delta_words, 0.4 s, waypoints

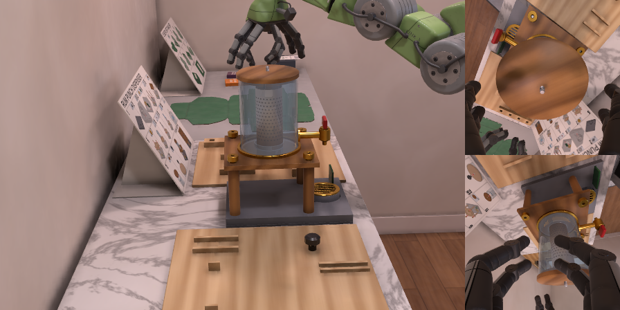R 57 356 1657, -15 82 -55, 96 -1 -27, 31, tips 19 -24 146, 18 24 146, -18 24 146, -18 -24 147. L 67 320 1494, -6 99 10, -86 0 -51, 126, tips 19 86 139, 18 -86 140, -18 -86 139, -18 86 139. Base. Camera 697, -1 35 94, 100 4 0

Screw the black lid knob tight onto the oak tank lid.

R right 1 down 1 open 24t500488500i500512500m500512500r500488500 L left 20 up 9 near 32 ccw 22 tipright 2 close 2t500484507i500518507m500517508r500482507 B500500500
